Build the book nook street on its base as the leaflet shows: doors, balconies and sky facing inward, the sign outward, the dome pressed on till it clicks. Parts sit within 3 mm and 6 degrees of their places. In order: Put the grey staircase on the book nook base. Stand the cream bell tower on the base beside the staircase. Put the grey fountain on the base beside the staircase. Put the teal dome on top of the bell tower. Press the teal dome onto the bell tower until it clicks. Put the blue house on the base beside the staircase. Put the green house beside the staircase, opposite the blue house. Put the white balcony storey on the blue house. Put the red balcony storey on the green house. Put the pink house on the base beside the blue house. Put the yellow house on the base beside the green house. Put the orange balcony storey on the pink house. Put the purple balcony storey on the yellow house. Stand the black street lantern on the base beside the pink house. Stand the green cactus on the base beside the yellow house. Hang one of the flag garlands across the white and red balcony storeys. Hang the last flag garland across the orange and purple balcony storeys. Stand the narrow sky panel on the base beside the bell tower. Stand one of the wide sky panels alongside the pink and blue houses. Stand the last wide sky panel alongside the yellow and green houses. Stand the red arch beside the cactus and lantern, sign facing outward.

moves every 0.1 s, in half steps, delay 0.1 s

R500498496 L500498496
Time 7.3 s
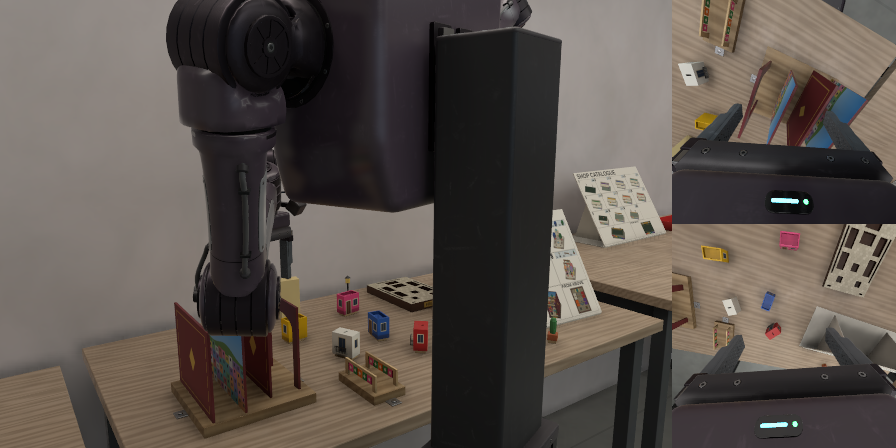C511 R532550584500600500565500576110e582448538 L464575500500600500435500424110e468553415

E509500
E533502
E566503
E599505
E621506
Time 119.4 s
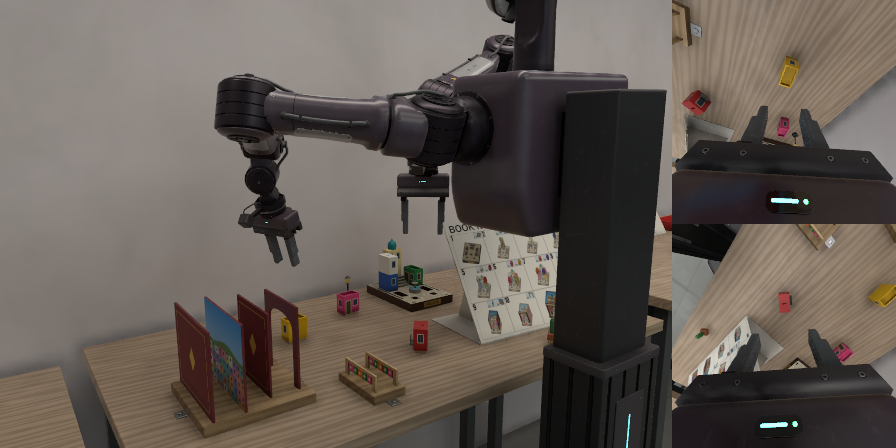C511 R547564553500600499402500520064e601466597 L470582564519595524421500562042e465495475

R503580499
R503602502
R503614499e454562498
R501616498e455564493
R501610498502498501500
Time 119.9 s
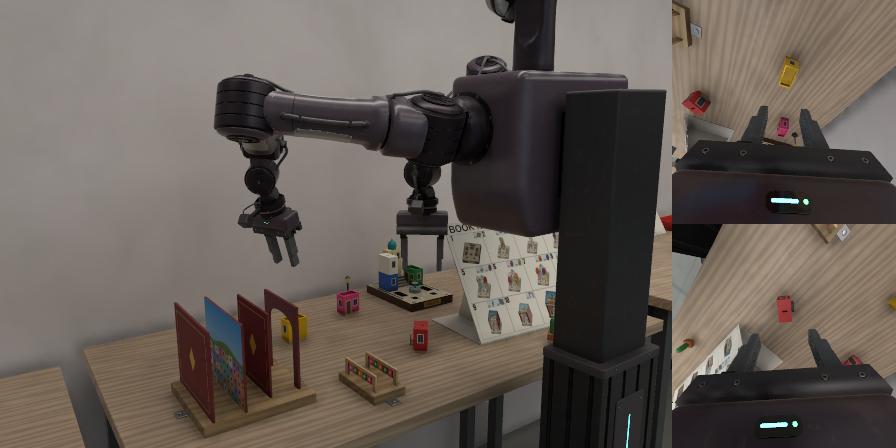C511 R547588553500600499402500520064e592479598 L470582564519595524421500562042e465495475

R503594499
R503576499
R504552500
R503530499e496530502
R503512499
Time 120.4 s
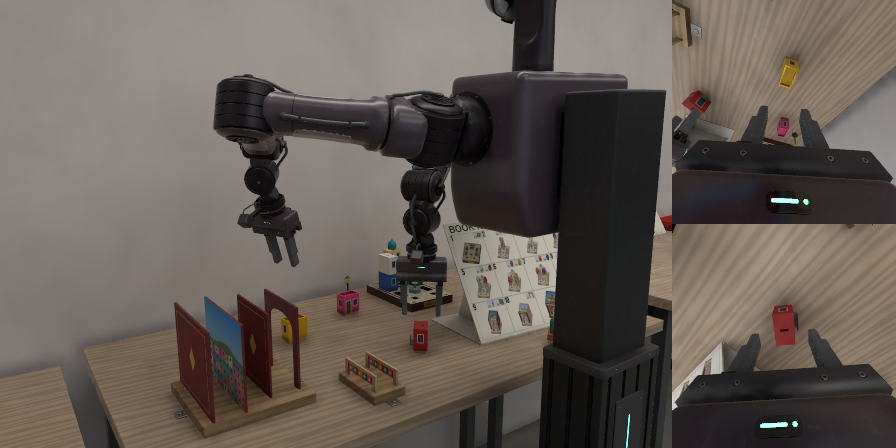C511 R546612553500600500402500519064e584494597 L470582564519595524421500561042e465495475

hold
hold
R503522499500500500488e497526501
R502546501e501556506 Le500498504
R502546501e503558507 Le500498504
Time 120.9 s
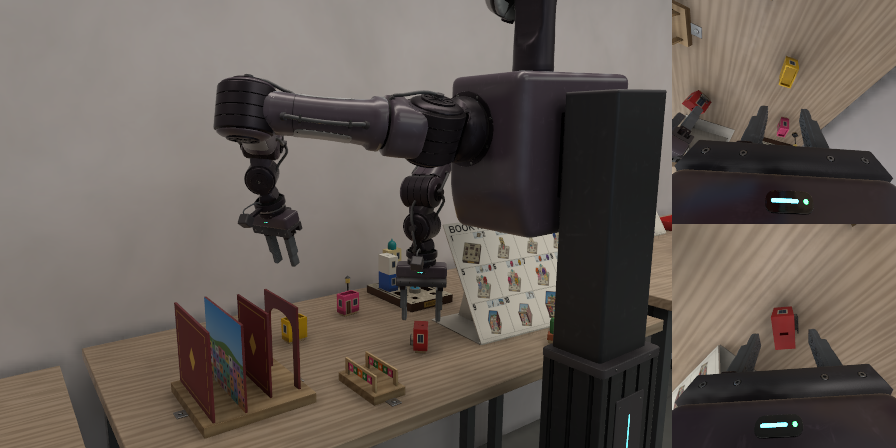C511 R546615553500600500402500519064e584499597 L470582564519595524421500562042e465495475

R502530501e503542502
R503514499e502520501
hold
hold
R503498499502502501460
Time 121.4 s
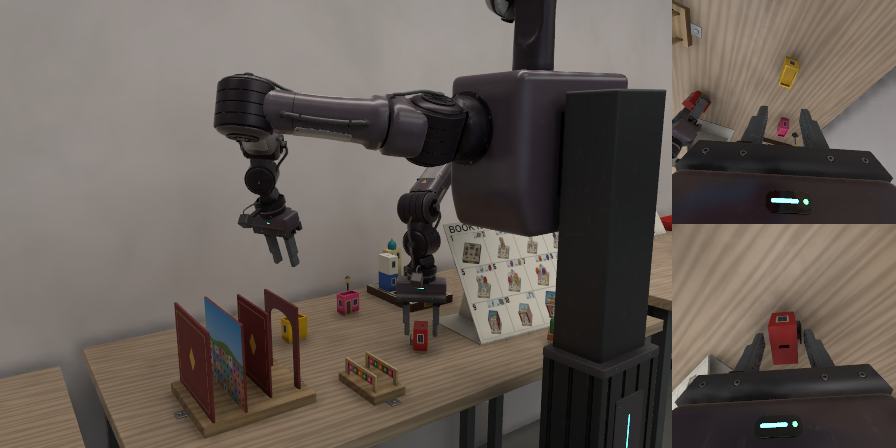C511 R547623554500600500402500519052e585508598 L470582564519595524421500562042e465495475

R503498499500502500460
R503498499500500500462
hold
hold
hold
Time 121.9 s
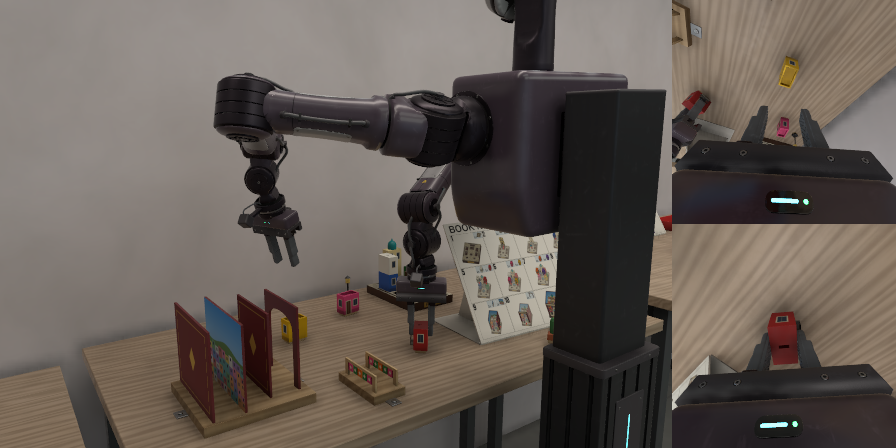C511 R547623554500600500402500519031e585508598 L470582564519595524421500562042e465495475

R501488498
R501472498
R502448501500496500500
R502424504500494500500
R505402508500492500500
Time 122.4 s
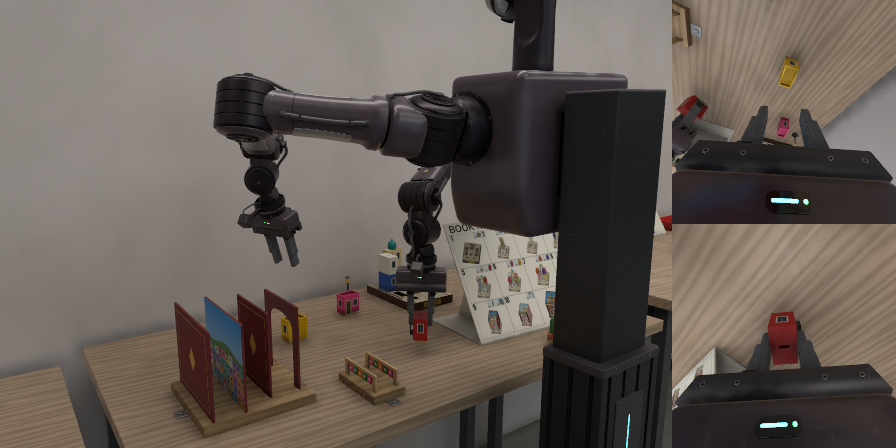C511 R546614554500600500402500517031e586504599 L470582564519595524421500562042e465495475

R507390516500490500500e530426512
R506386528500486500500e543420515
R507390537498484499500e553424514
R510400553498484499500
R512414568501484498500
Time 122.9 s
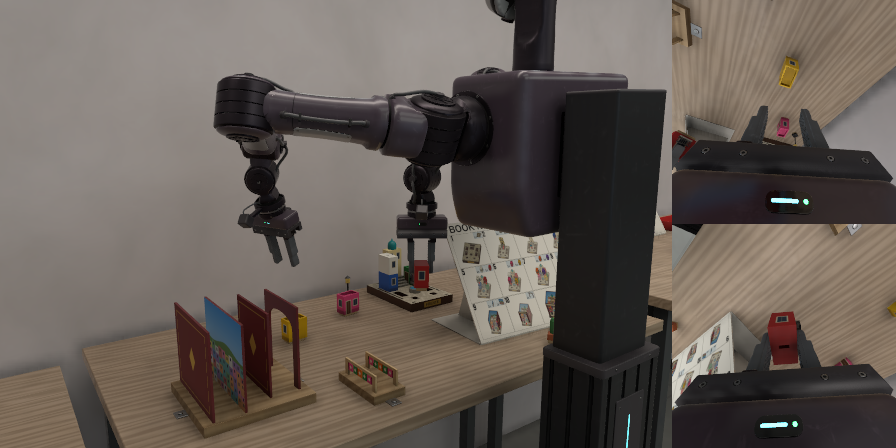C511 R547585561500600500400500506031e596484603 L470582564519595524421500562042e465495475

R511432585500482500500
R514448596500482500500
R515468606500482500500
R517484614500480500500e547486508
R517494617500480500500
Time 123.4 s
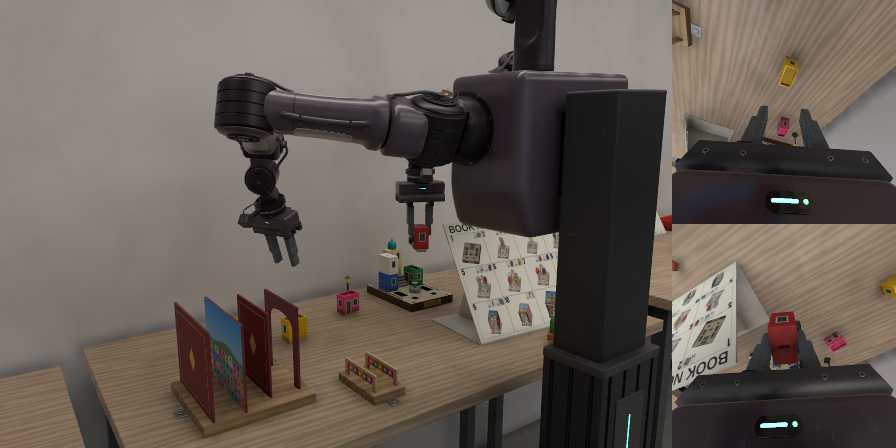C511 R550571587500600499401500488031e615474608 L470582564519595524421500562042e465495475

R516498615502480501500
R516500615502478501500
R518498615503478499500
R517498617503480499500
R516500615502482501500
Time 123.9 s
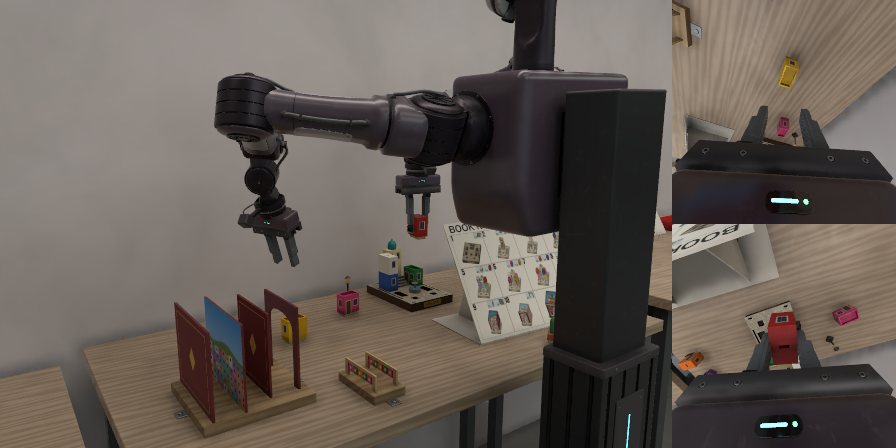C511 R554570619500600500405500469031e623473609 L470582564519595524421500562042e465495475

R516506615500482500500e484524507
R517512614500482500500e477538511
R518524612502484501500e465546511
R516538604502486501500e457554509
R512556583502488501500e454570509
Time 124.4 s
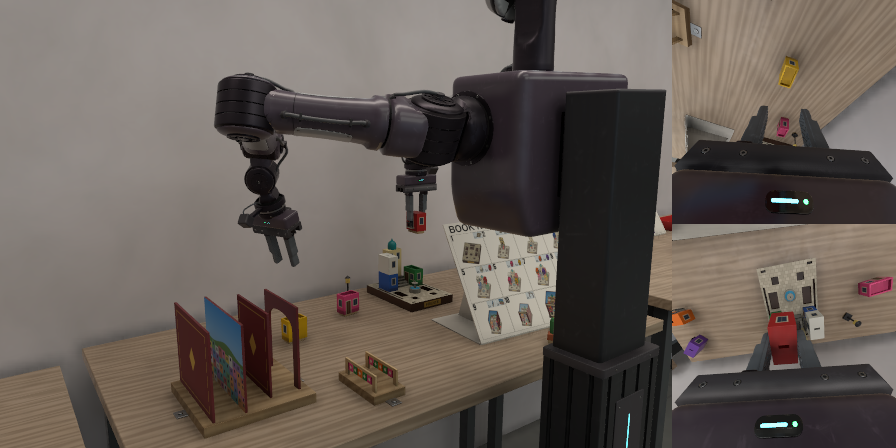C511 R558575651500600499411500454031e619480611 L470582564519595524421500562042e465495475

R508570555502490501500e460578508
R506576528
R503572507502498501500
R502558497e484552499
R503546495
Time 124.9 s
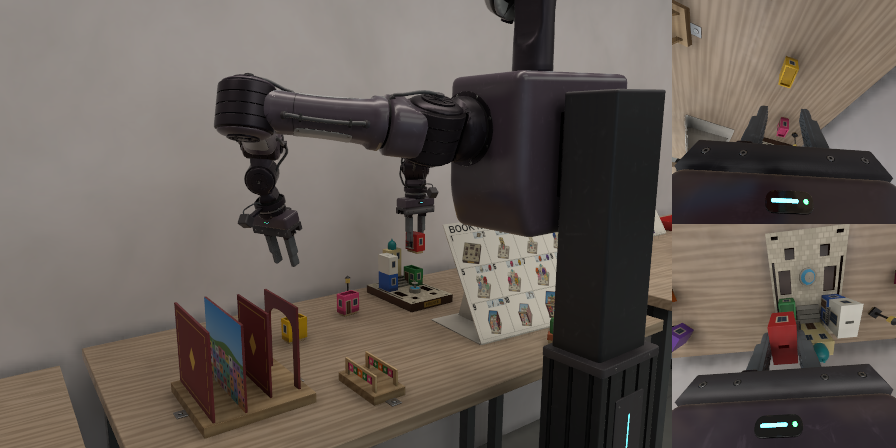C511 R559593662500600500414500449031e612496613 L470582564519595524421500562042e465495475

R504536498500500500500
R504526498
R502512497
hold
hold
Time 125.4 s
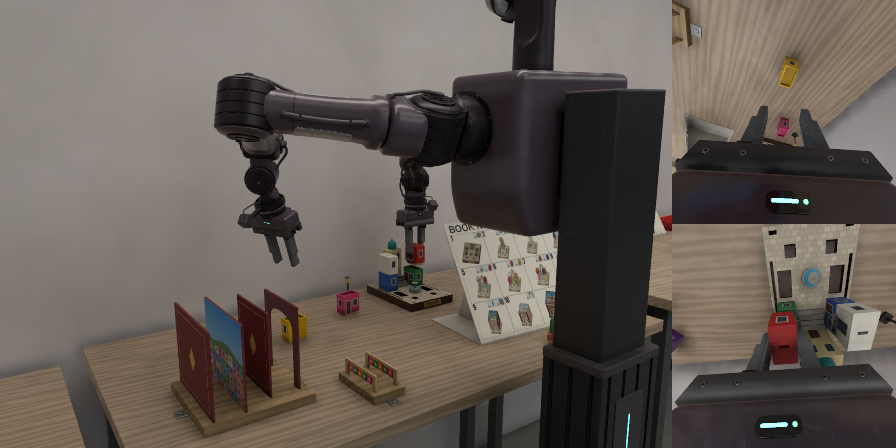C511 R559601662500600500414500449031e610503613 L470582564519595524421500562042e465495475

hold
hold
hold
R507498497
hold
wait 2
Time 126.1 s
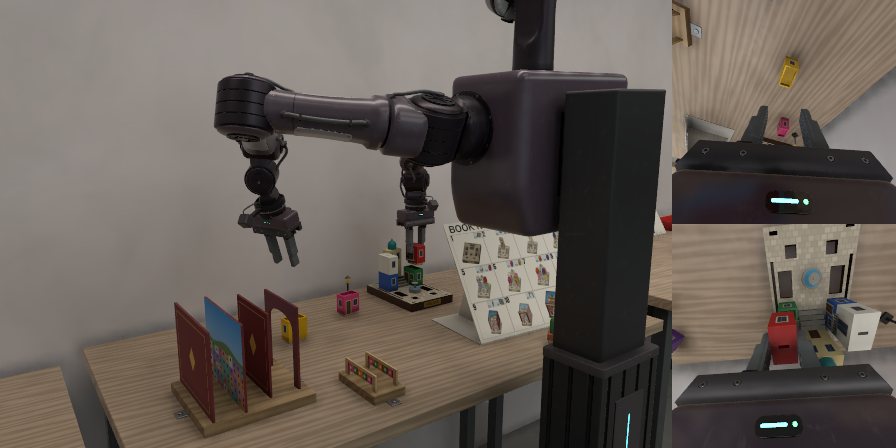C511 R559601662500600500414500449031e611503613 L470582564519595524421500562042e465495475

R499502494
R495504492
R495506492
R496504495
R500508496
R502510497
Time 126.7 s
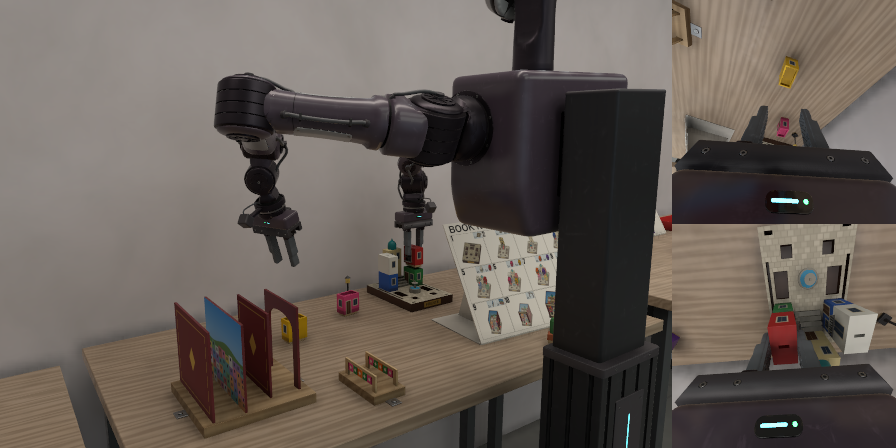C511 R558602661500600500414500449031e609504613 L470582564519595524421500562042e465495475

R504512498
R504512498
R504508498
R504502498
hold
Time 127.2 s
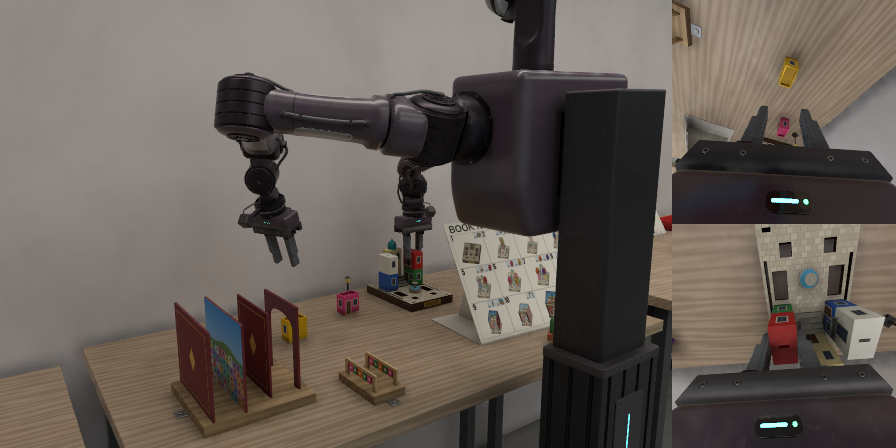C511 R557605661500600500414500449031e608506612 L470582564519595524421500562042e465495475

hold
R504500498500500500511
hold
hold
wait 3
R505492496
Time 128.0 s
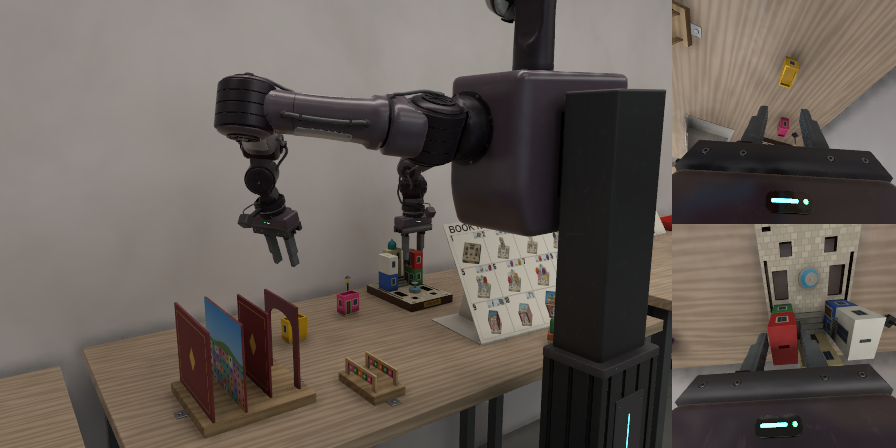C511 R557606661500600500414500449042e608506612 L470582564519595524421500562042e465495475

R505480496
R504466498
R504456498
R508458495
R514466492500504500500
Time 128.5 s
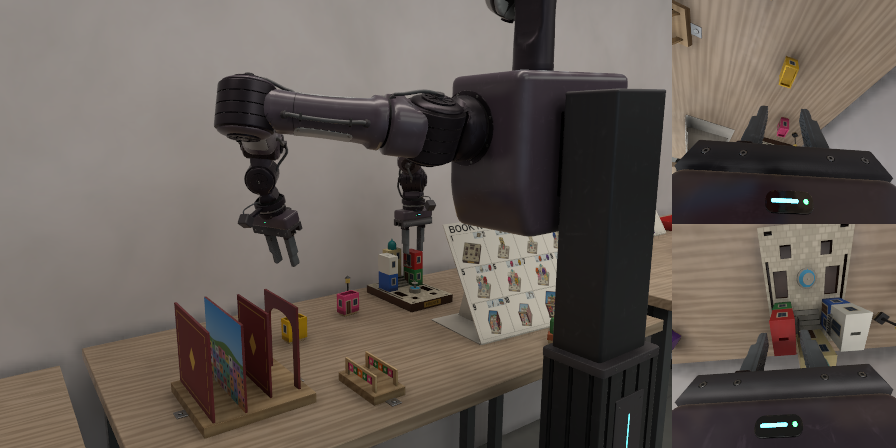C511 R557599661500600500414500449042e610502613 L470582564519595524421500562042e465495475

R525476487498516499500
R539482479494534499500
R549484474490552496500
R554484470488566497500
R552482469487574499500e556498509
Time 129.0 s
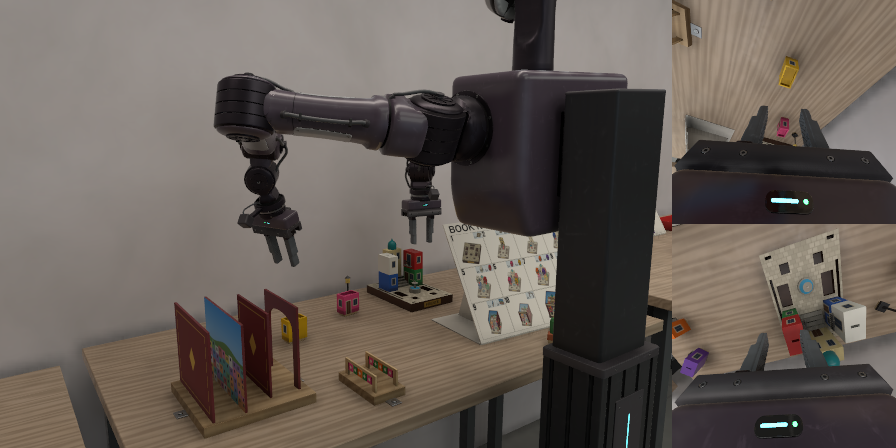C511 R565593657501600496404500471042e620498615 L470582564519595524421500562042e465495475

R548484471488578500500e558492505
R543484472487578502500e562496503
R542484474485578505500e571496499
R542484474487580506500e579500495
R542484474489580507500
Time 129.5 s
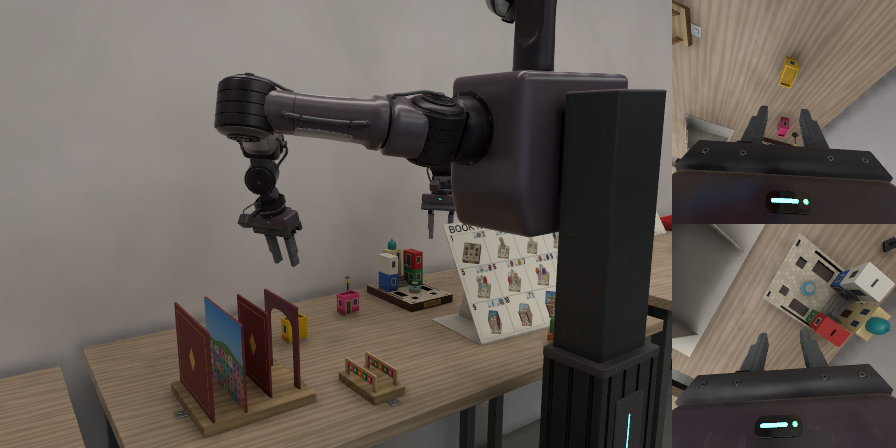C511 R577588650493599486409499542042e639496617 L470582564519595524421500562042e465495475

R542482474490576508500
R545482476492574509500
R543482477494568510500
R539486479495554509500
R531488484496538507500
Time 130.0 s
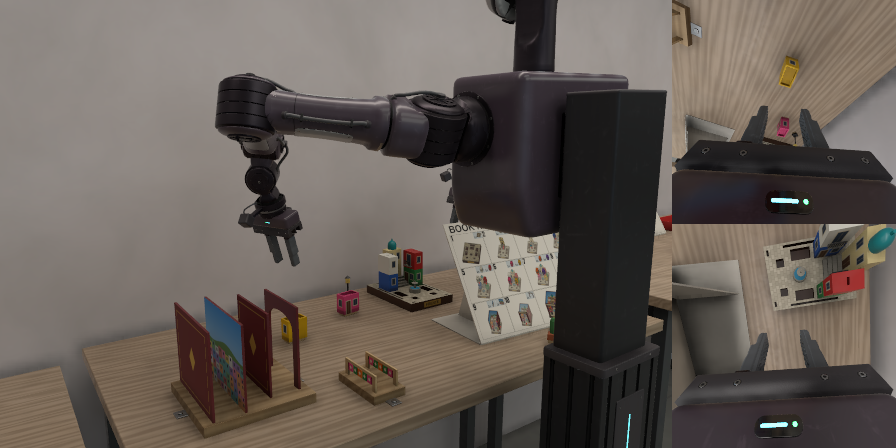C511 R588584643475596490460499591042e666501610 L470581564519595524421500562042e465495475

R522490488498522503500
R512494491499512502500
hold
hold
hold
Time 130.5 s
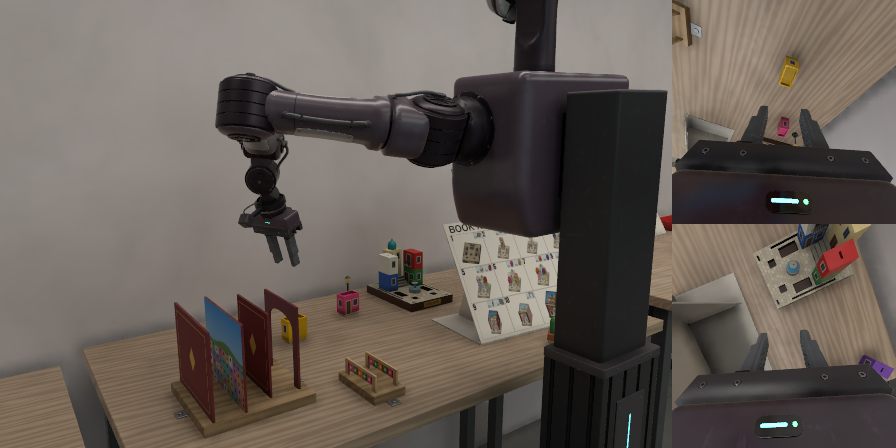C511 R593582641470595494480500598042e676502605 L470582564519595524421500562042e465495475

hold
hold
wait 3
B501497500
B505487500
B510474501
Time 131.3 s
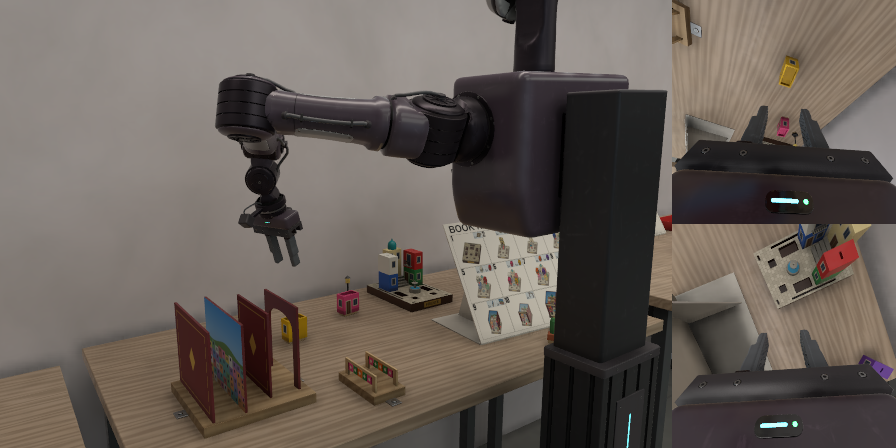C511 R594582641470595494479500598042e676502605 L470582564519595524421500562042e465495475

B515461501
B518452500
B521447500
B521446501
R497496493 B520448501
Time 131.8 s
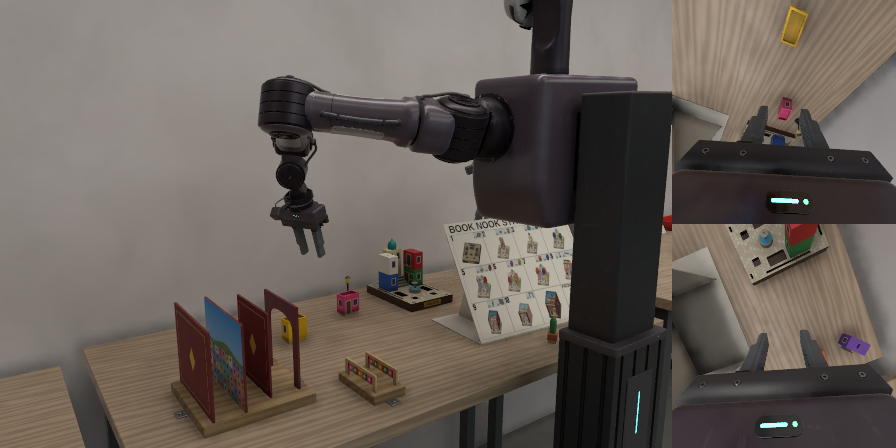C511 R610582663470595493479500598042e689502624 L487581586519595524421500561042e479495494

B517455500
B514464500
B509477500
B504490500
hold
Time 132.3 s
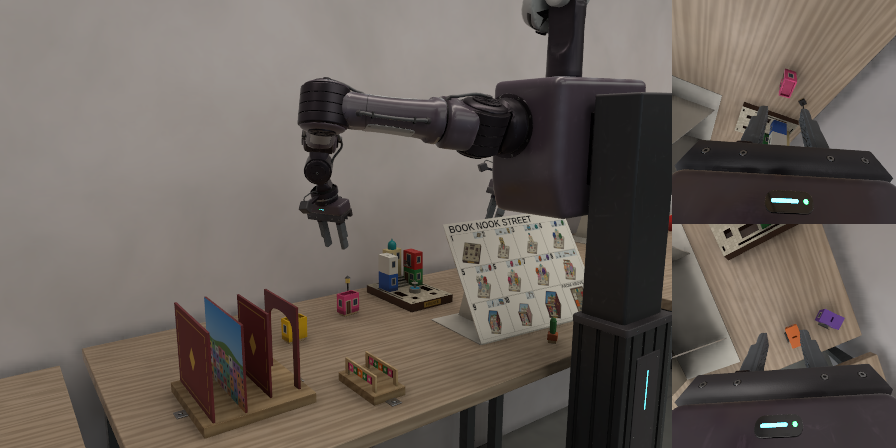C511 R622582680470595493479501598042e704502643 L500581603519595524421500561042e494495512

hold
hold
hold
hold
hold
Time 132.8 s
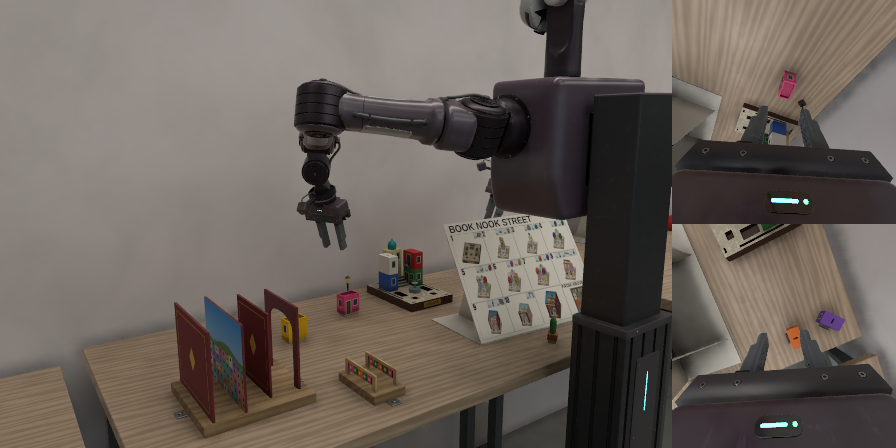C511 R621582678470595494479500598042e704502643 L498582601519595524421500561042e494495512

hold
hold
hold
L505510503499502502522
L510526514496504502500
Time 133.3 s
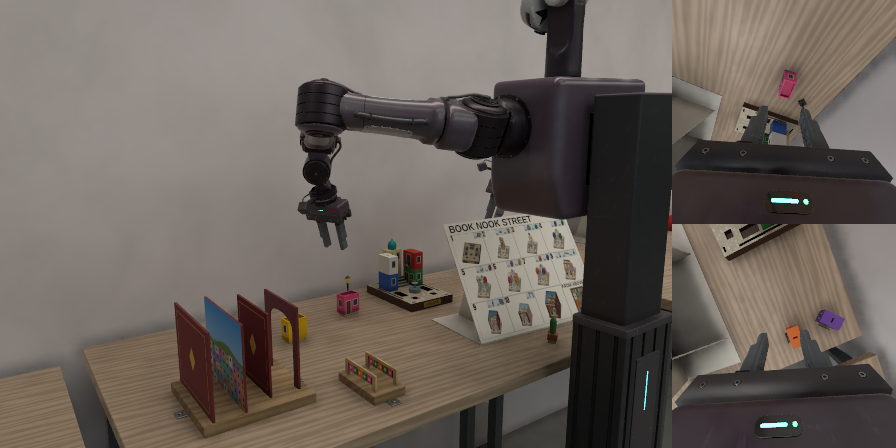C511 R621582679470595493479500598042e704502643 L499582602519595524421500561042e494495513

L516548524490508508500
L520566532483514515500
L524580536478520520500
L523584538479522522500e524512635
L520578532483520520500
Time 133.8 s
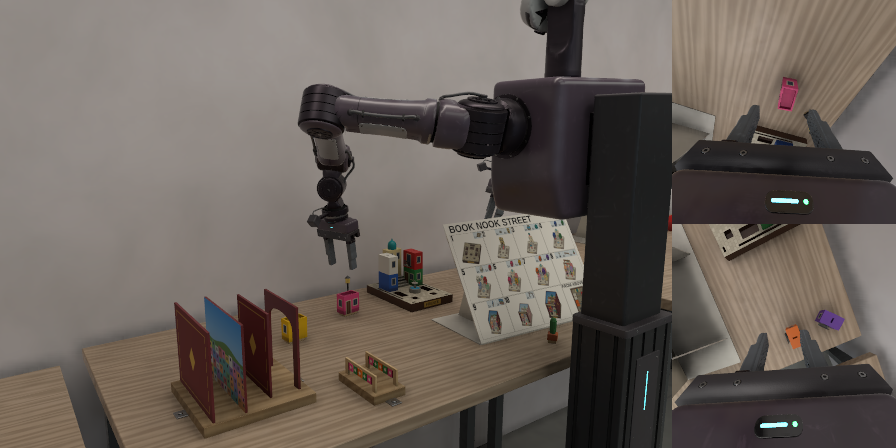C511 R621582679470595493479500598042e704502644 L504599610509599508430501571064e494496533

L516564524488514516500
L508546510495506508500
L501528498
L499514494
hold
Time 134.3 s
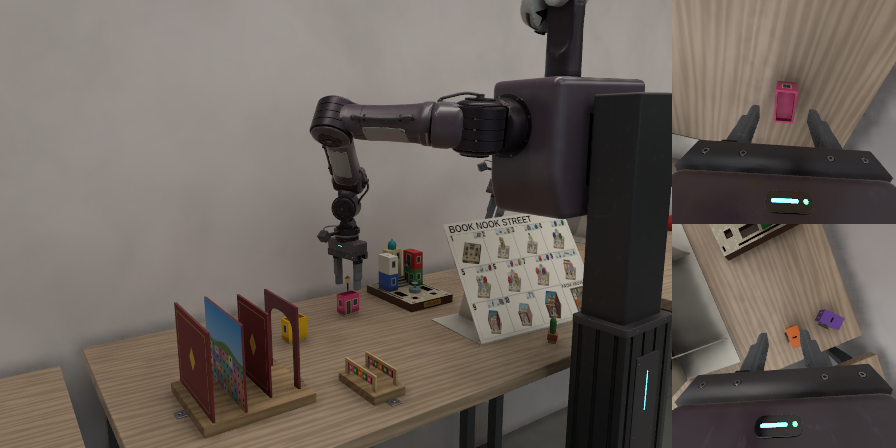C511 R622582679470595493479500598042e704502643 L506613614500600500436500577064e500501552

hold
hold
L500526500500502500488
L498550499
L499548497499502502500
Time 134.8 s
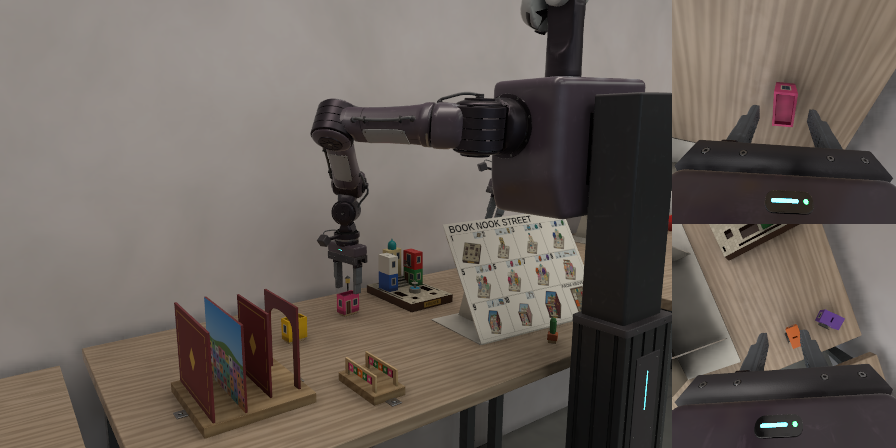C511 R622582679470595493479500598042e704502643 L506617615501600500437500577064e500503553

L500530500e507530511
L501514498e503522507
Le502510501
hold
L499498497500500500460
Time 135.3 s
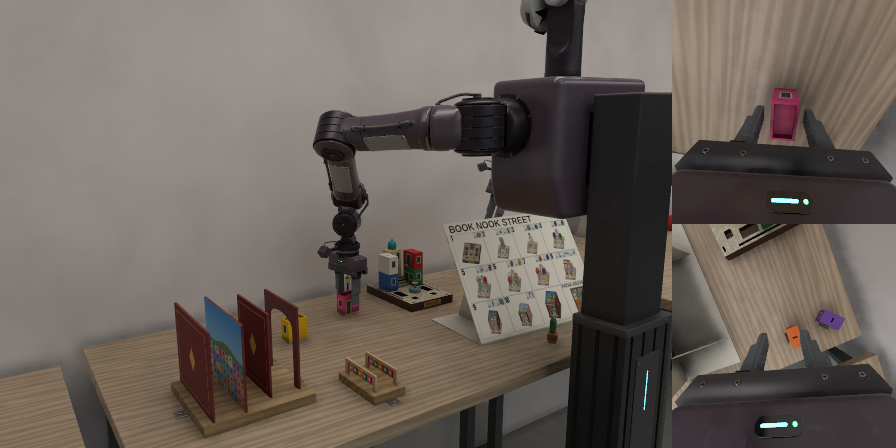C511 R622582679470595493479500598042e704502643 L506623615500600500437500578052e501509555

L499500497500500500460
L501500498500500500462
hold
hold
hold
L501486498
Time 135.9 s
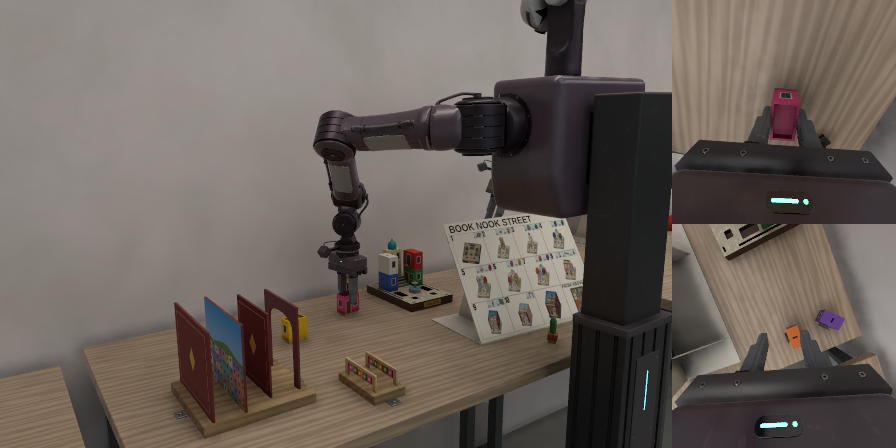C511 R622582679470595493479500598042e704502643 L506623615500600500437500578031e501509555

L502470497501498498500
L501446498501488498500
L501426498500476500500
L507412500500462500500
L514408504500450500500e497466489
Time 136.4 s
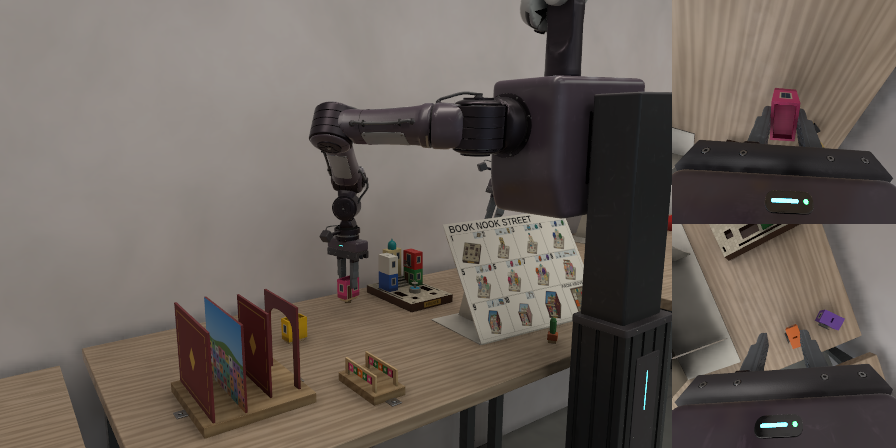C511 R622582679470595493479500598042e704502643 L507610615500600500427500569031e499504551

L522412509500444500500e503466499
L532416513498442499500
L542428519498440499500e512470522
L553444524498438499500e521458534
L562460529500438500500e528464546
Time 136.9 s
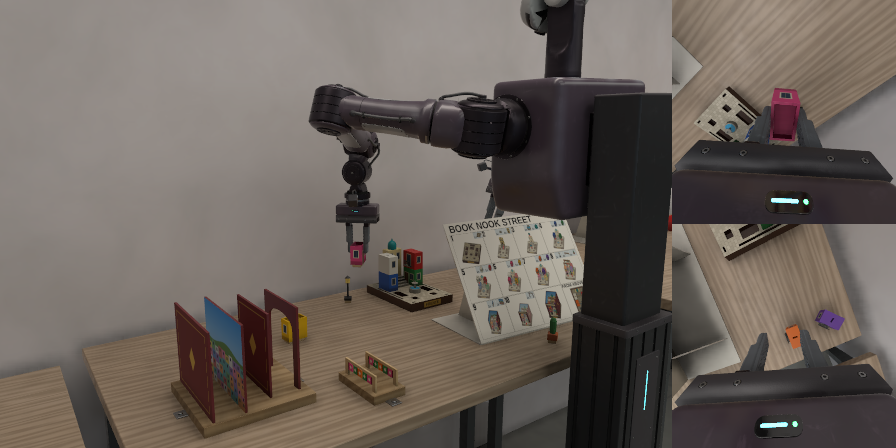C511 R621582679470595493479500598042e704502643 L517587620500600500401500515031e501492552

L571474533500438500500e529484549
L578488537501440498500e537490558
L580498538501442498500e540496560
L577502536500450500500
L571506530500460500500
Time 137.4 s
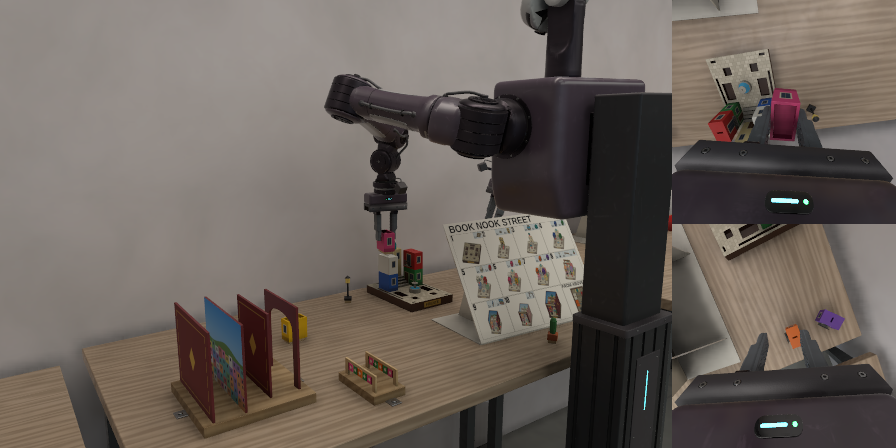C511 R622582679470595493479500598042e704502643 L536584630500600500406500465031e508489563

L552514523501472498500
L532526513501484498500
L514544504
L503560499500498500500
L499564497
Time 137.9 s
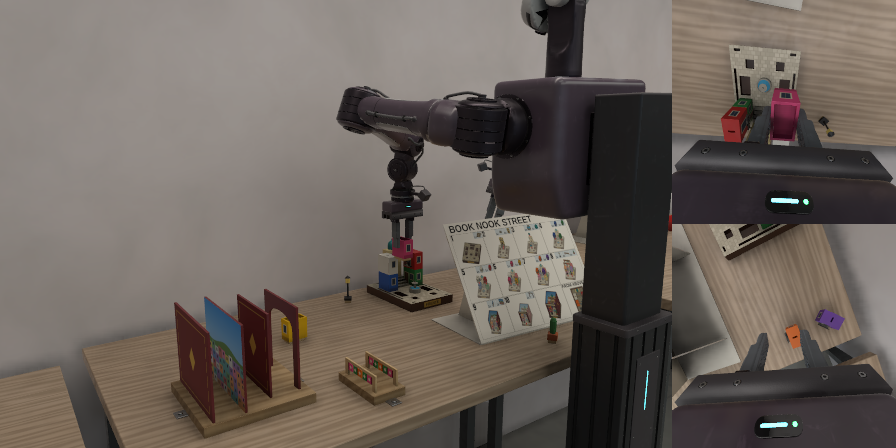C511 R622582679470595493479500598042e704502643 L546592635500600500414500449031e514495572

L499558497
L499548497
L499542497
L500542496
L500540496
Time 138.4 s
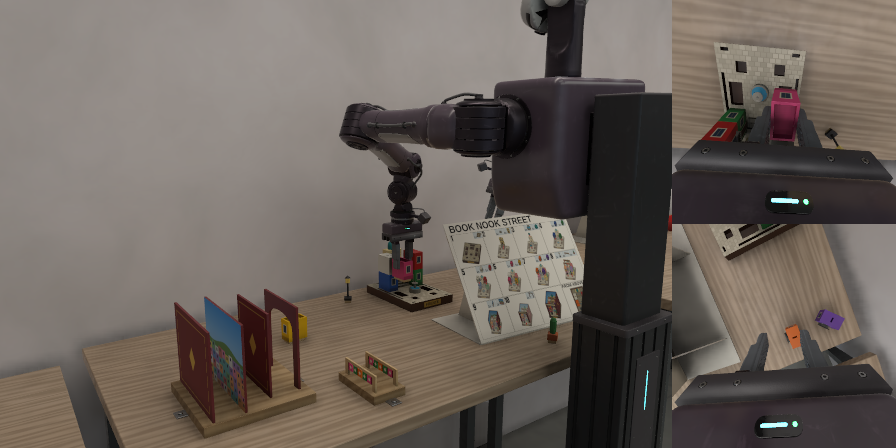C511 R622582679470595493479500598042e704502643 L546608635500600499414500448031e516506575

L499534497
L499524497
L499512497
hold
hold
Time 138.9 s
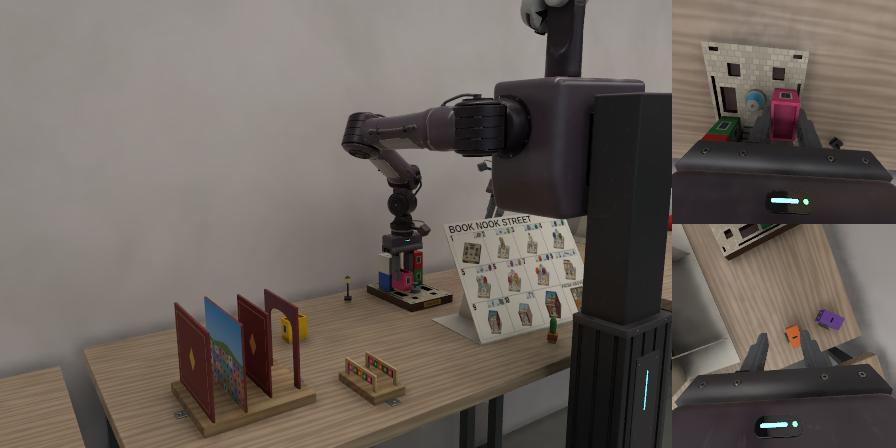C511 R622582679470595493479500598042e704502643 L546614635500600500414500448031e517509576

hold
hold
hold
L498498496
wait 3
L497502501
L495504504
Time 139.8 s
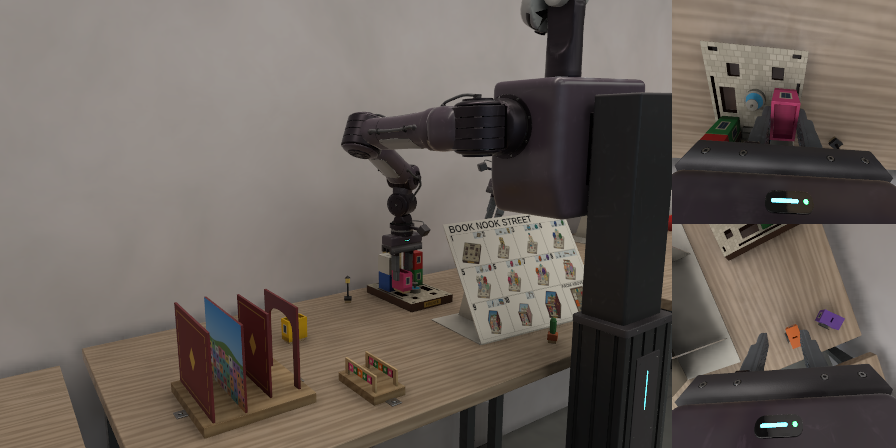C511 R622582679470595493479500598042e704502643 L546614635500600500414500448031e517509576

L495506504
L496506502
L497508501
L498510499
L500512496
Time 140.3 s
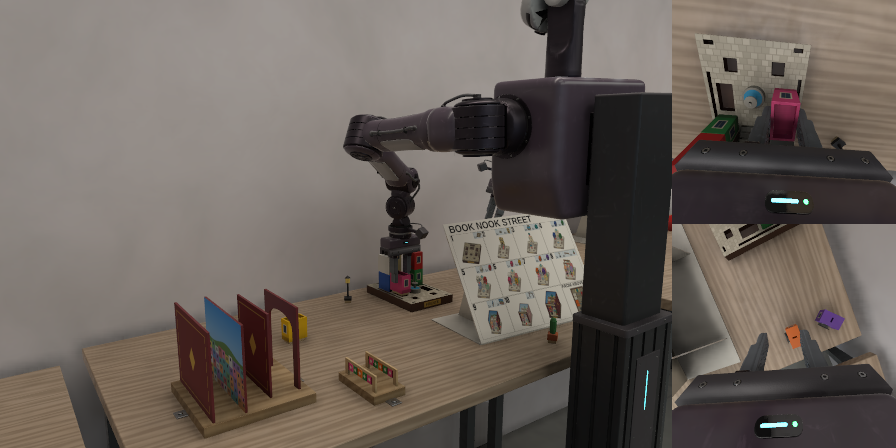C511 R622582679470595493479500598042e704502643 L545616636500600500414500448031e518511577

L500514496
hold
hold
L499500497
hold
L499500497500500500511
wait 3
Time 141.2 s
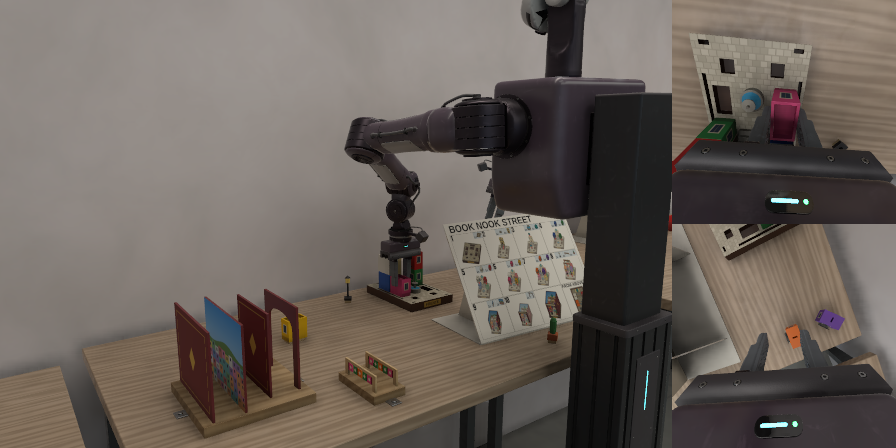C511 R622582679470595493479500598042e704502643 L545619636500600500414500448031e518512577

hold
hold
L499492497
L499480497
L499468497503500499522
